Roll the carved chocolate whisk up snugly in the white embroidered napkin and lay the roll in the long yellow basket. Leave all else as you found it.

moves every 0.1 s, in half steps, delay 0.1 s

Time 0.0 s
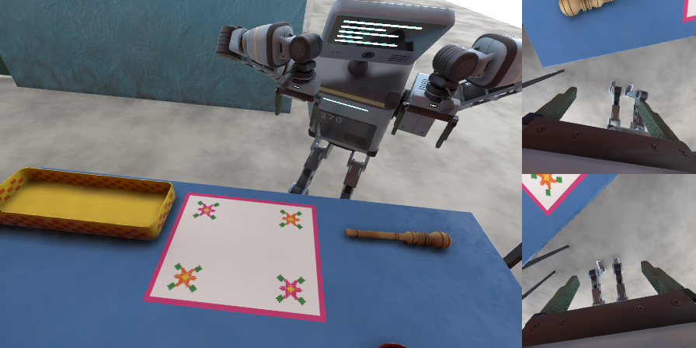C541 R535610446500600501413499550110e483570499 L621605416500600500413500549110e697551431

hold
B501499501
B504496503
B508492506
B512488509
B516484512
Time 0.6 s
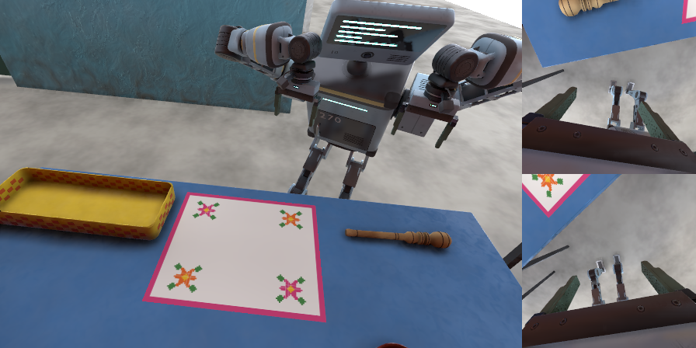C541 R534610445500600501413499549110e481570498 L620605416500600500413500548110e696551431

B520481515
B524478517
B527475520
B530472522
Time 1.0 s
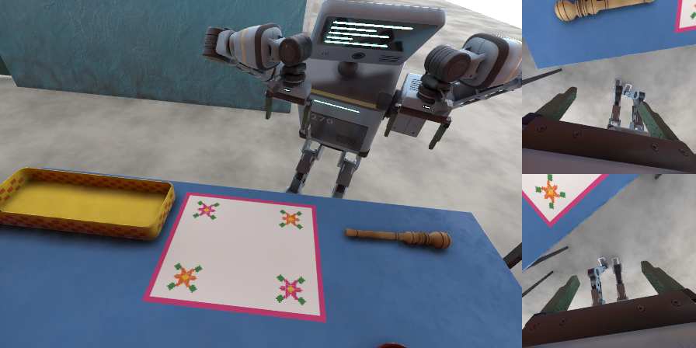C541 R526610438500600501411499545110e471570488 L613605413500600500410500545110e688551432

B532469524
B534467525
B536466527
B538465528
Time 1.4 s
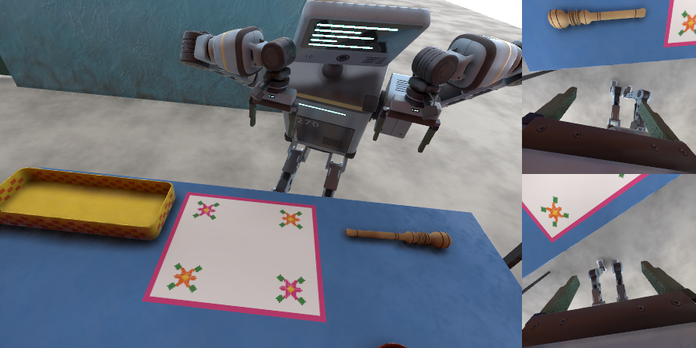C541 R514610426500600501408499539110e455570473 L603605407500600500407500538110e676551432

B539464528
B539463529
B539463529
B539464529
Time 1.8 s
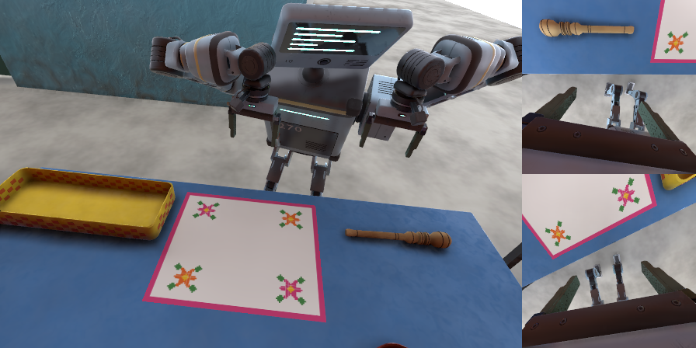C541 R499610409500600501404499530110e434570446 L589605399500600500404500529110e659551430

B538465528
B536466527
B535467525
B533469524
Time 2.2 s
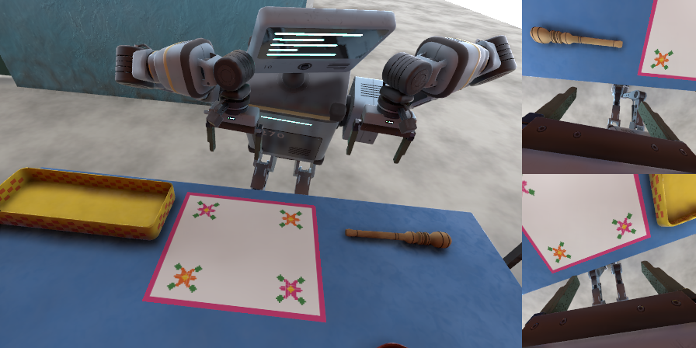C541 R489610394500600501403499522110e423570430 L580605391500600500402500521110e648551428

B530471523
B527474521
B525477518
B521480515
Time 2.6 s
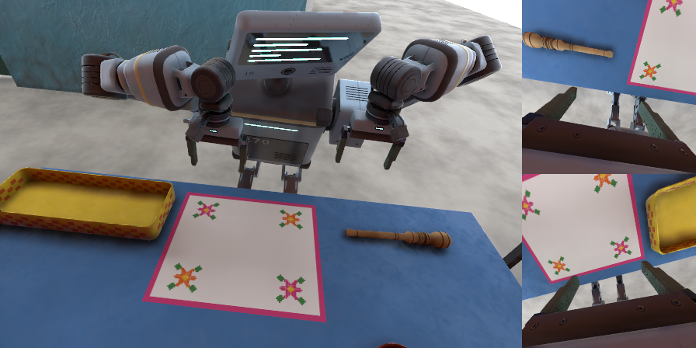C541 R481610380500600501401499515110e412570411 L571605383500600500401500514110e637551425

B517483513
B514487510
B510491507
B505494504
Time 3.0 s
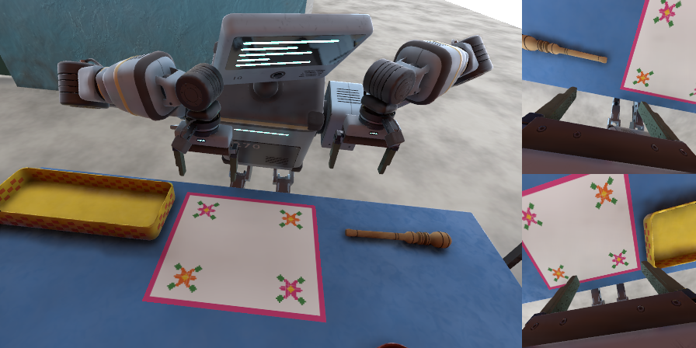C541 R476610372500600501401500511110e407570400 L566605379500600500401500510110e631551423

hold
hold
hold
hold
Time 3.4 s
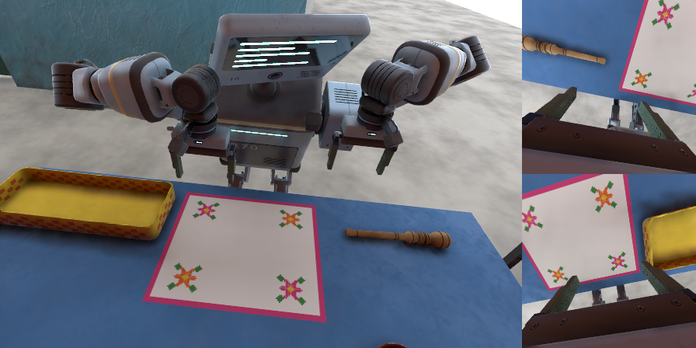C541 R475610371500600501401499511110e406570398 L566605378500600500400500510110e629551422

hold
hold
hold
hold
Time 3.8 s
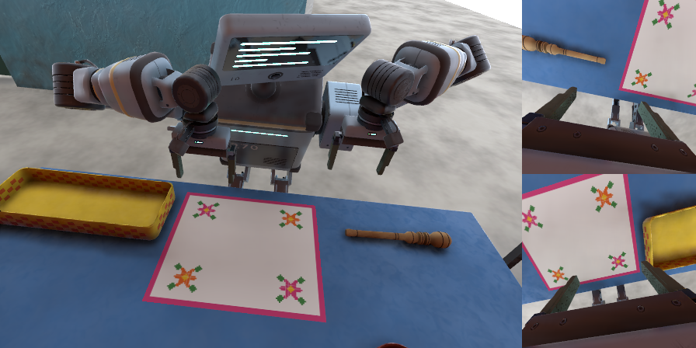C541 R476610371500600501401499511110e406570398 L566605378500600500400500510110e629551422

hold
L499500502501498503500
L495500504502494505500
L493498508503490511500e506502510
L491498509506488515500e508502515
L488496509507484517500e511504517
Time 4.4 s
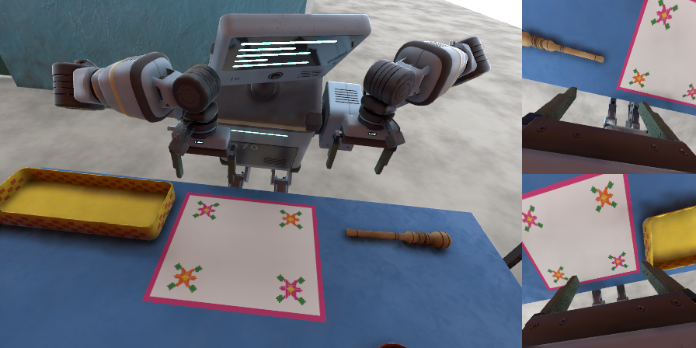C541 R475610371500600501401499511110e406570398 L565605379494600502400494504110e631551424

L485494510506480522500e515506519
L482490513509478525500e517508523
L479486514512474529500e519512524
L475482512513470534500e521516528
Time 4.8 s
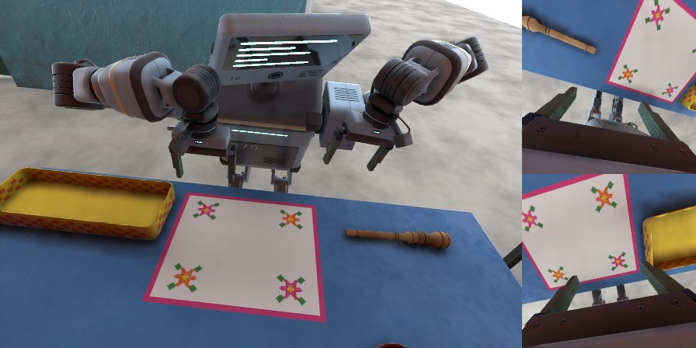C541 R476610371500600501401499511110e406570398 L562603381479598505403480490110e633552428

L474476511516468538500e522516530
L473468508518466542500e524520531
L471460503521462545500e525524530
L473452499523460549500e527528530
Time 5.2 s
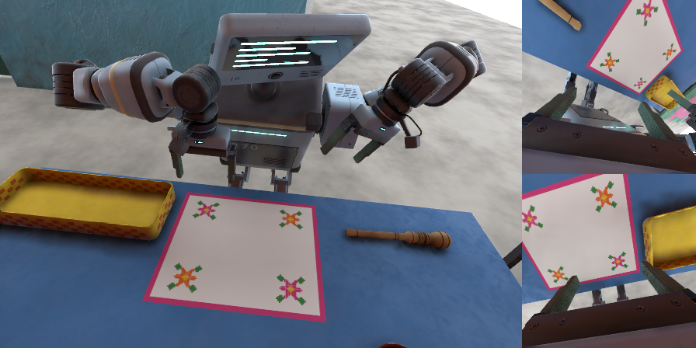C541 R475610371500600501401499511110e406570398 L556598383451587507418456464110e638556434

L476442494528458554500e526530532
L482434488533458557500e527534530
L488428480536458559500e527540526
L499422472540458560500e527542526
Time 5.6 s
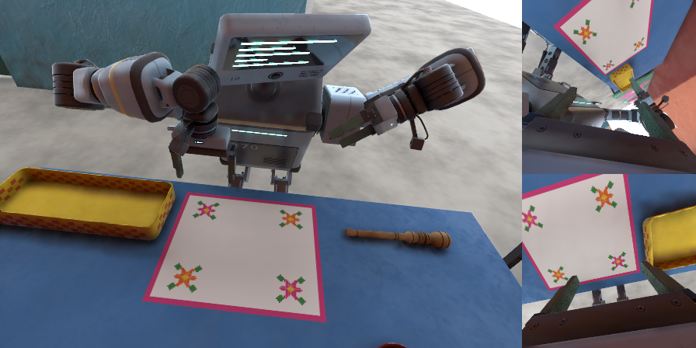C541 R475610371500600501401500511110e405570398 L551586382419559501457441432110e643563441

L512418466544458565500e528548524
L525418459550460568500e527552522
L536422451558464570500e525552516
L547430443561468572500e522552510
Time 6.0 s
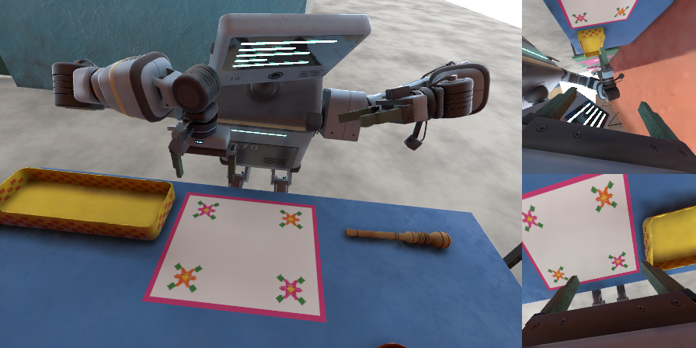C541 R475610371500600501401500511110e405570398 L553568374403516484509460409110e649573447

L557442438566470572500e520556504
L563460434570476572500
L566478429573482571500
L565500422578484570500
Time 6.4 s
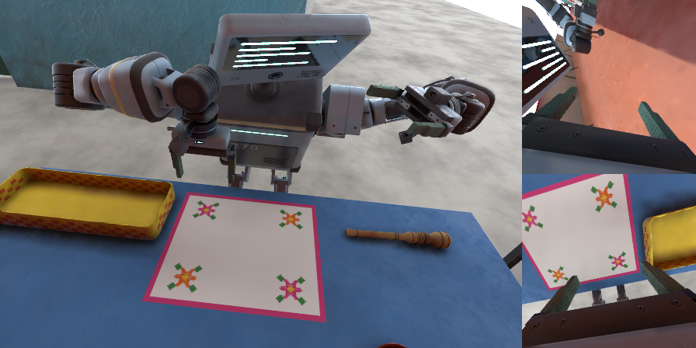C541 R475610371500600501401500511110e406570398 L566556361412477459536521409110e654585448

L560524414579484564500e511552481
L551546414575482555500e508552473
L541562420568480542500e507546470
L529574429563482527500e503536470
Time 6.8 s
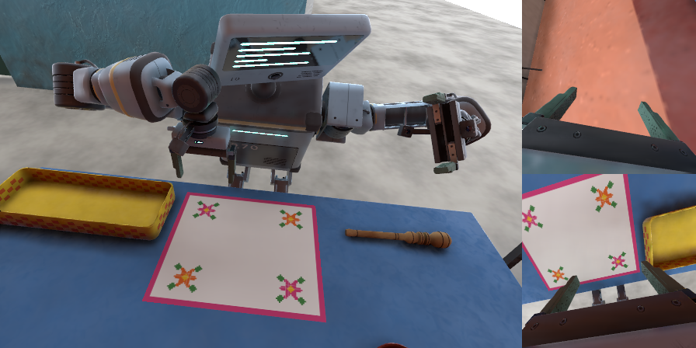C541 R475610371500600501401499511110e406570398 L579561343433470432520581445110e656596444

L522580439560482519500e500530466
L517584448559482516500e499526465
L508588461557484513500e499520468
L501594473557486508500
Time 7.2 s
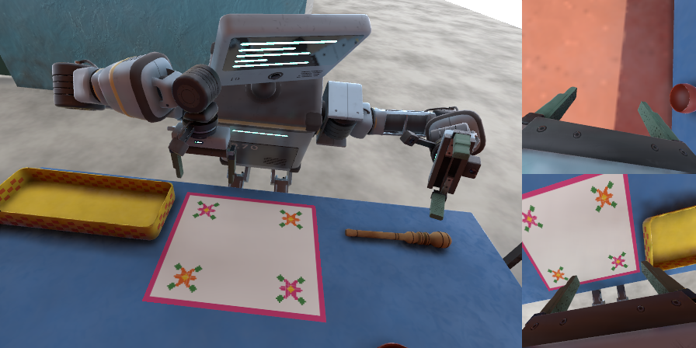C541 R475610371500600501401499511110e406570398 L585578330447495415507599490110e656603437

L497592485557488504500
L497594494557490499500
Re502500501 L500592504555490496500e494504469
L506588515552488492500e495498477
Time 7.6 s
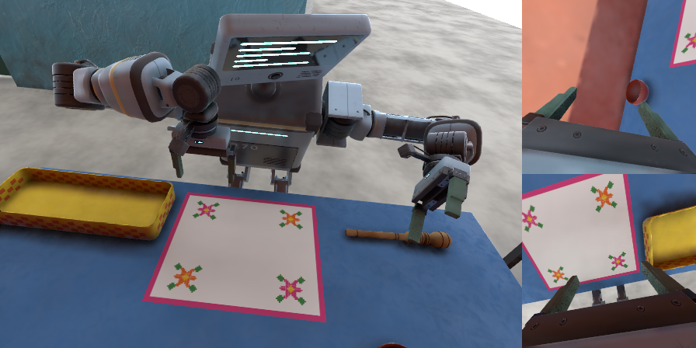C541 R475610371500600501401499511110e406570398 L584599326455530416502594533110e655606429

L514592524555486487500e495498477
Re499500502 L520586529552488485500e495496484
L527576535547490485500
L532566542544492483500
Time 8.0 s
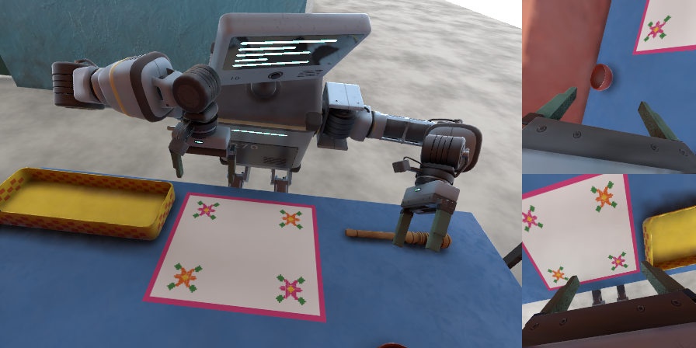C541 R475610371500600501401499511110e406570398 L587618331466563431503575566110e654606425

L531562547544494483500
Re500500500 L531552548541494484500e498492492
L531542548538494484500e498490495
L529532548534496484500e498496495
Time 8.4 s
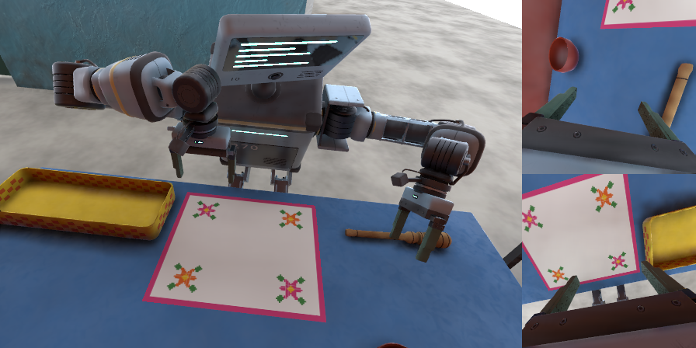C541 R475610370500600501401499511110e406570398 L595632343479588456507546589110e654605423

L527530547533498486500e495498493
L526522544530498487500e497496494
Re502498501 L525516541527498488500e498492495
L523512537525498488500
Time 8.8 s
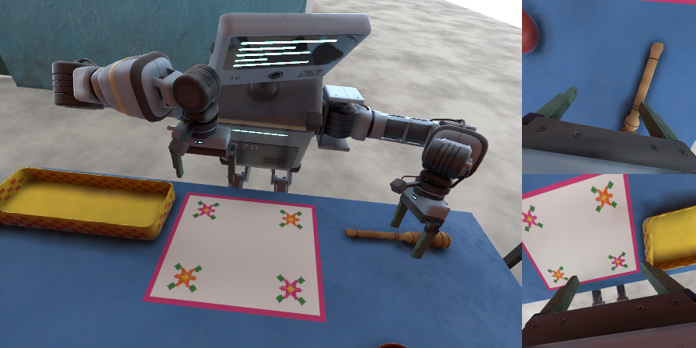C541 R476610371499600501401499511110e406570398 L600637352488596476508525596110e653604422

L520508534520498488500
L516506529519500490500
L513504526515500492500
L510504519512500495500
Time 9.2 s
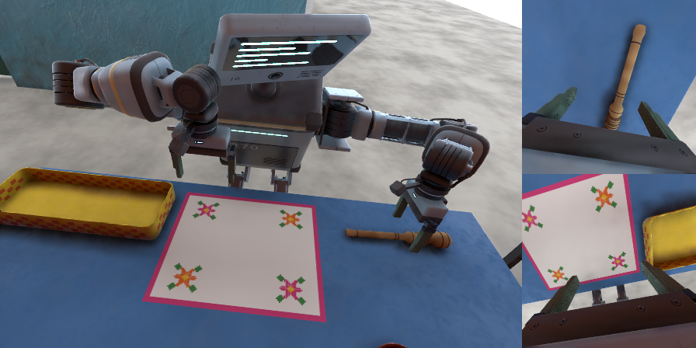C541 R475610371500600501401499511110e406570398 L604639360496600492509508599110e653604422

L508502515509500496500
L506500510506500497500
hold
hold
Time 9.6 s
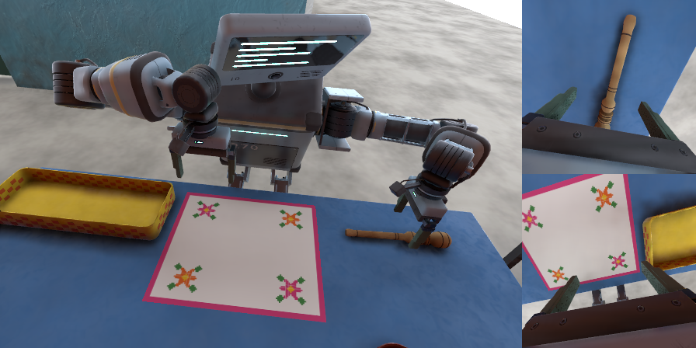C541 R475610371500600501401499511110e406570398 L606639363500600500509500600110e653604421

L499528502500500500460
L498554504500500500460
L500554504500502500460
L501542503500502500462
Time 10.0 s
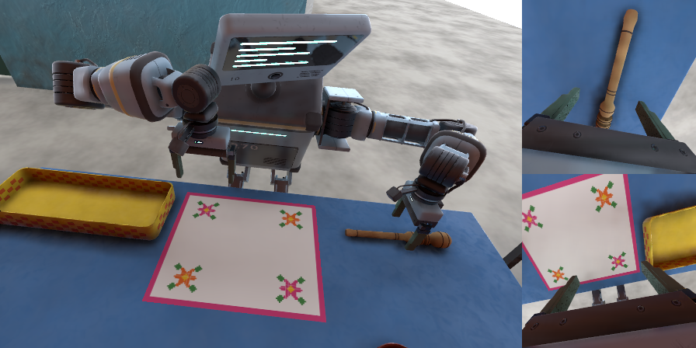C541 R475610371500600501401499511110e406570398 L606647364500600500509500600086e654605423

L499530502
L497522501
L499512502
hold
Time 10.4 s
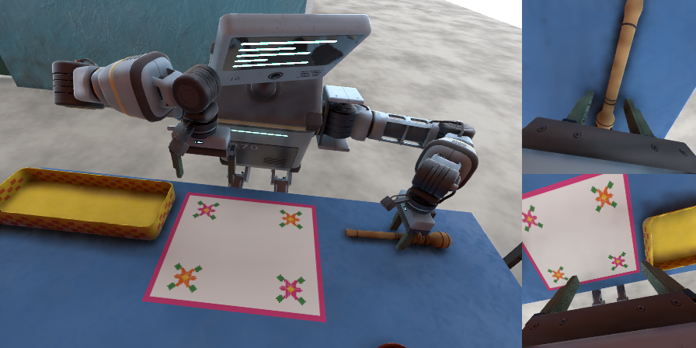C541 R475610371500600501401499511110e406570398 L606653364500600500510500600055e654606424

L500500500
hold
L500500500500500500460
L500500500500500500460
L500500500500500500460
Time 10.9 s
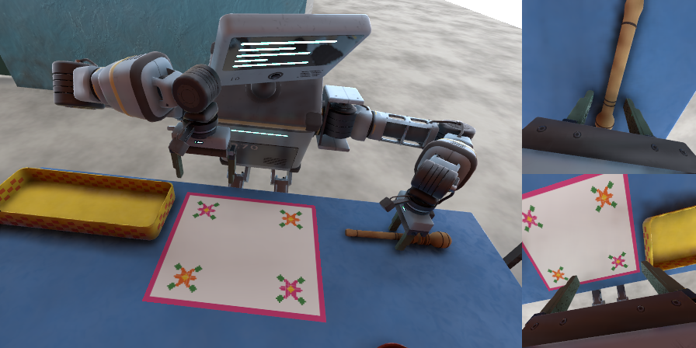C541 R475610371500600501401499511110e406570398 L606653364500600500510500600047e654606424

L500500500500500500471
hold
hold
R499502502500502500500 L498494499
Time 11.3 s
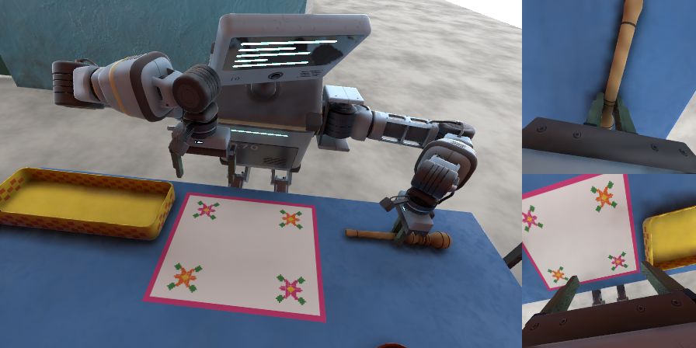C541 R475610371500600501401499511110e406570398 L606653364500600500510500600019e654606424

R492506507500514500500e499500502 L487458500e496484486
R483512514500528500500e483504511 L470426502
R479514518500534500500 L438436505501498498500
R479514518500534500500 L410468506
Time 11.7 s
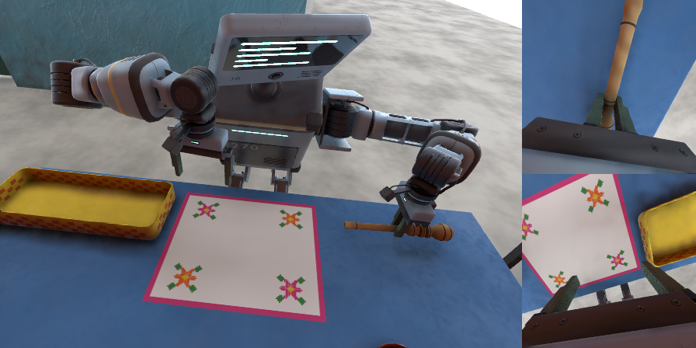C541 R473612373499600501403499525110e404570399 L601643364500600500509500600019e653604421

R480514516500534500500 L397490505
R480516516500534500500 L394498506e457476424
R480514516500534500500 L394500506e452470426
R481514517501534498500 L394500506499498502500
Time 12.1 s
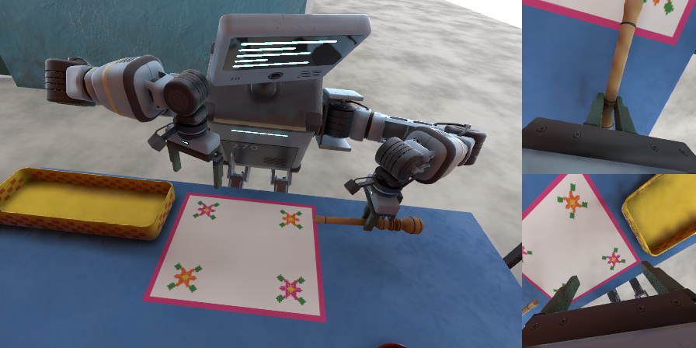C541 R469615376499600501413499549110e399571403 L578640365501600500509500600019e645599405

R481514517501534498500e477520508 L394500506
R480514516500534500500 L394500506502498501500
R480516516500532500500 L395500504
R480514516500532500500 L395500504
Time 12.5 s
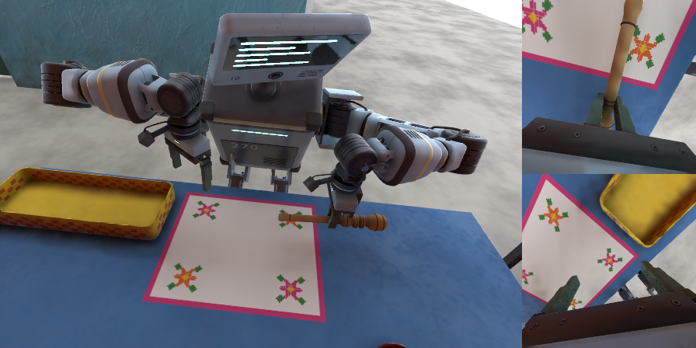C541 R464618380500600501429499570110e394573406 L555641366501600500507500600019e631593388

R481514517500534500500 L394498506e406478442
R481514517500534500500e481514515 L394498506e402478449
R480514516500534500500e478522511 L394498506500498500500e400484457
R480514516500534500500e479518514 L395500504e399488463
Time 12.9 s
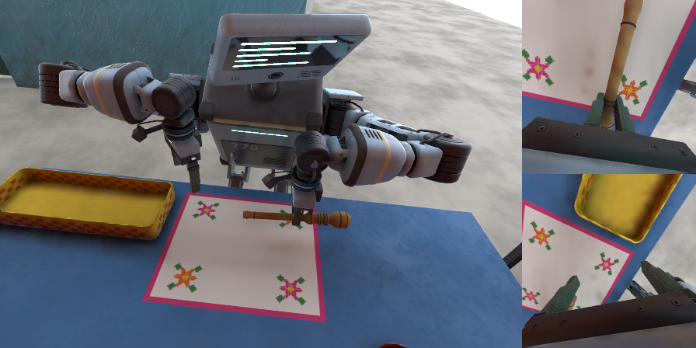C541 R460621384500600501449499586110e389575410 L531640367501600500507500600019e610589374

R480514516500534500500 L395500504e397488471
R481516517500534500500 L395502504
R481516519500534500500 L401514506499498502500
R480514516500532500500 L416528504
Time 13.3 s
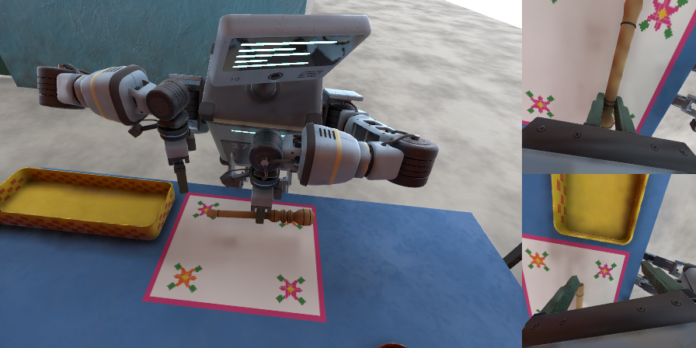C541 R456624387500600500473500596110e385579413 L508641367501600500506500600019e587587367

R481514517500532500500 L448542504
R481514517500534500500e480522516 L477546501
R482514515500534500500 L494540499
R482514515500532500500 L499530497
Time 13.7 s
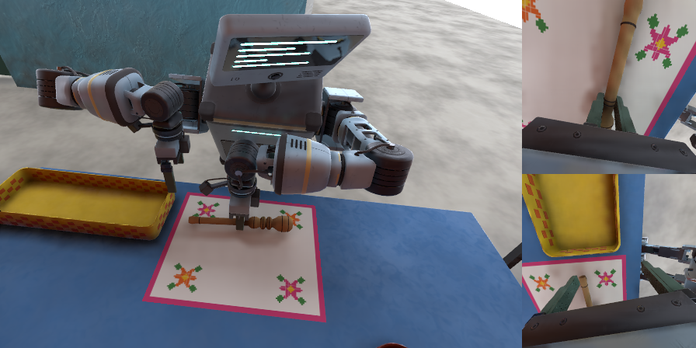C541 R451628391500600500498500600110e380582418 L498650368500600500505500600019e575591365

R488508509500520500500 L502516501
hold
hold
hold
R500500500500500500460 L500500500500500500540
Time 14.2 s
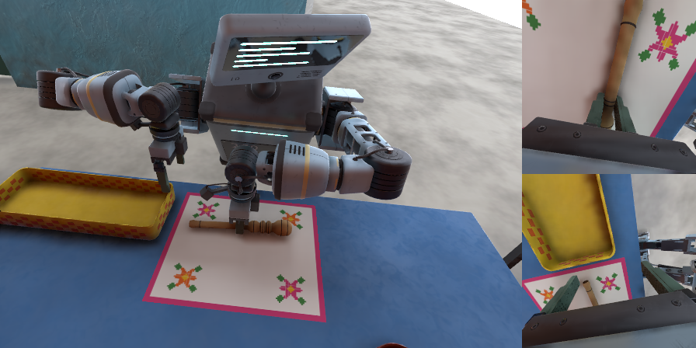C541 R449629393500600500511500599110e378584420 L498653368500600500505500600019e575593364

R500500500500500500460 L500500500500500500540
R500500500500500500460 L500500500500500500540
R500500500500500500470
hold
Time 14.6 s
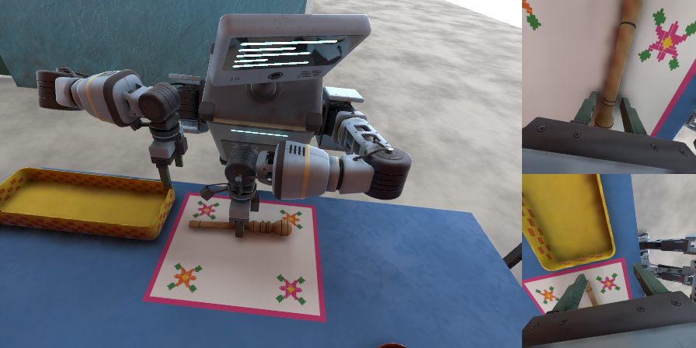C541 R449629393500600500511500599076e378584420 L498653368500600500505500600049e575593364

hold
R504500500 L500492500
R524508497 L502460501e502474505
R546518495 L507428504e509458509
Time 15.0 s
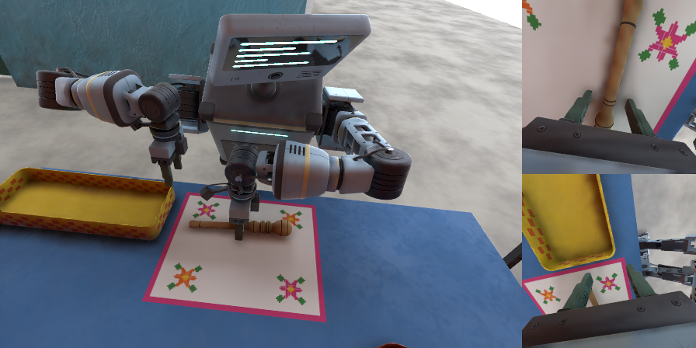C541 R450629393500600500511500599060e380583418 L498651368500600500505500600060e575591365

R556522494 L534434516500502500500e535462510
R558522493 L562460532e558472511
R558522493 L578484540501504498500
R557522495501500498500 L582496542
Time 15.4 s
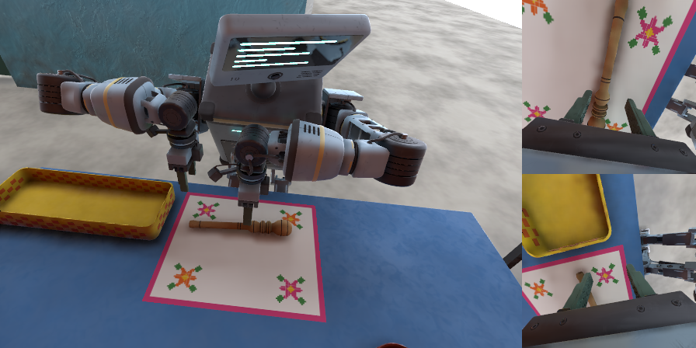C541 R463634391499600500511500599060e389580407 L507639373500600500506500600060e586585367

R553528495 L584502541500504500500
R548534496 L583506540500504500500
R536544497e532508467 L566530534
R523548496e522514476 L546552525501502498500
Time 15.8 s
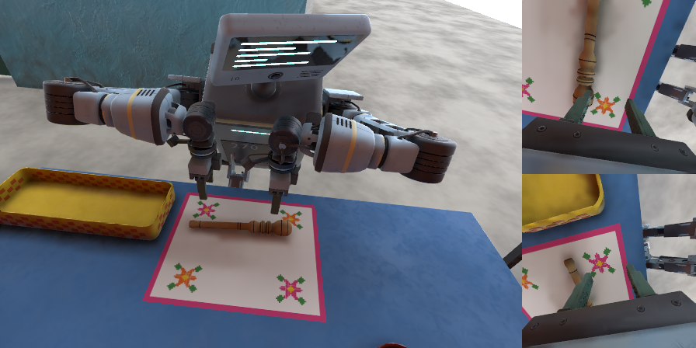C541 R473640391500600500511500599060e396581399 L523640381500600500509500600060e600586370

R508532498e509514487 L525538513
Re501502498 L507512504
hold
hold
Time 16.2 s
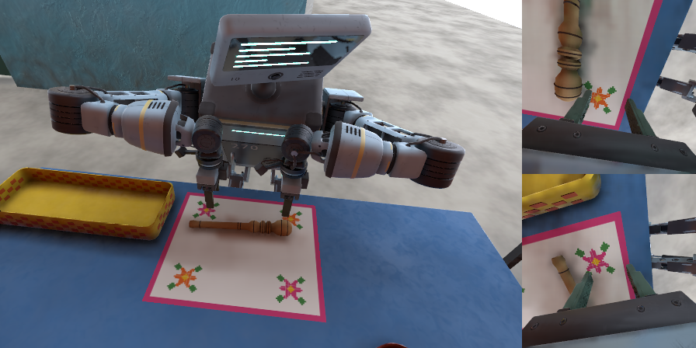C541 R476647390500600500511500599060e399583396 L530647385500600500510500599060e605590372

R489516503500498500500 L496516503
R480530503 L494532506
R483532502500498500500 L494534506500498500500e494510494
R493528501 L496528503
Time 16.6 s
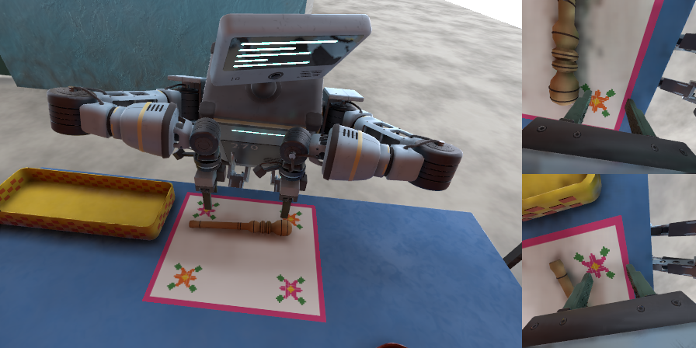C541 R473650391500600500510500600060e397585397 L529650385500600500510500599060e604592371

R500524500 L500524500
R502520501 L500520500
R502516501 L501516498
hold
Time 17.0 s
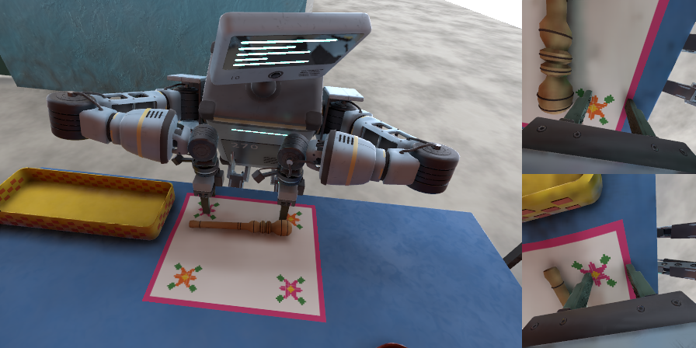C541 R472654391500600500509500600060e397587396 L528654386500600500509500600060e604593370

hold
R500516500500500500490 L501516498500500500490
R500516500499500497490 L501516498500500500490
R501516498499500497490 L501516498500500500490
R501518498500500500490 L501516498500500500490
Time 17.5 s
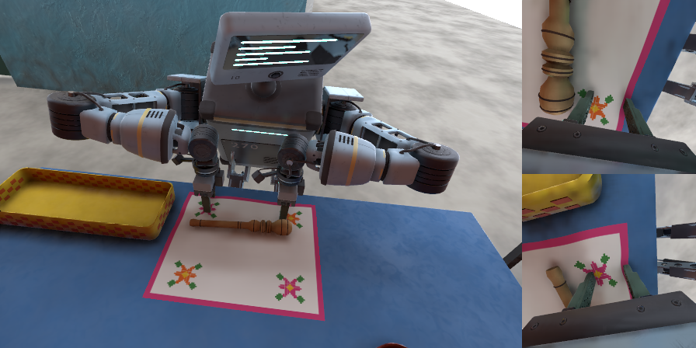C541 R473654391500600500509500600050e396587397 L528654386500600500509499600050e604593370

R501518498500500500490 L501516498500500500490
R499516497500502500490 L501516498500500500490
R499516497500502500490 L501516498500500500490
R498516499500500500490 L501516498500500500490
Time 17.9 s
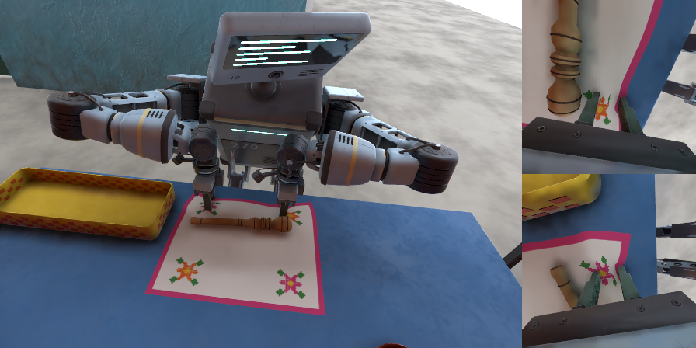C541 R473654391500600500509500600032e397587396 L528654386500600500509500600032e603593370

R498516499500500500490 L502516496500500500490
R498516499500500500490 L502516496500500500490
R499516497500500500491 L502516496500500500490
R499516497500500500493 L501516498500500500493
